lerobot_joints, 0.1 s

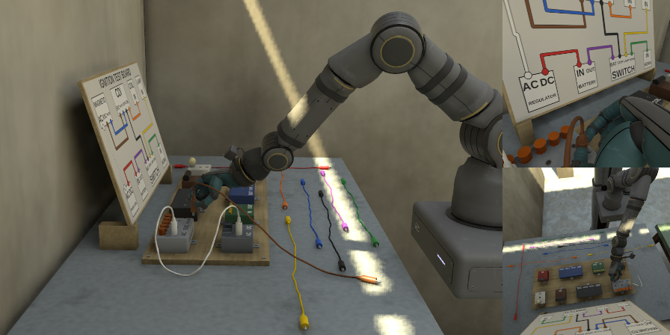R joints -11 44 -26 103 -10 -18 87, 633 -102 83, 60 34 -73, 50 -86 1, 3, tips 14 28 90, 15 49 92, 6 38 53. Torso joints 521. Base. Camera 500 1036 470, 1 -97 -26, -100 -1 1
{"j1.pos": -10.9, "j2.pos": 44.1, "j3.pos": -26.4, "j4.pos": 103.0, "j5.pos": -10.4, "j6.pos": -18.4, "j7.pos": 86.8, "grip.pos": 3, "thumb_x.pos": 14.3, "thumb_y.pos": 28.0, "thumb_z.pos": 90.5, "index_x.pos": 15.3, "index_y.pos": 48.7, "index_z.pos": 91.8, "middle_x.pos": 5.8, "middle_y.pos": 37.6, "middle_z.pos": 52.9, "t1.pos": 521.4, "forward.pos": 0.0, "left.pos": 0.0, "turn_left.pos": 0.0}

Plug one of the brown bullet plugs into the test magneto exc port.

{"j1.pos": -10.9, "j2.pos": 44.1, "j3.pos": -26.5, "j4.pos": 103.0, "j5.pos": -10.4, "j6.pos": -18.4, "j7.pos": 86.8, "grip.pos": 0, "thumb_x.pos": 16.5, "thumb_y.pos": 42.5, "thumb_z.pos": 82.1, "index_x.pos": 18.1, "index_y.pos": 35.1, "index_z.pos": 83.0, "middle_x.pos": 5.8, "middle_y.pos": 37.7, "middle_z.pos": 52.8, "t1.pos": 521.4, "forward.pos": 0.0, "left.pos": 0.1, "turn_left.pos": 0.0}
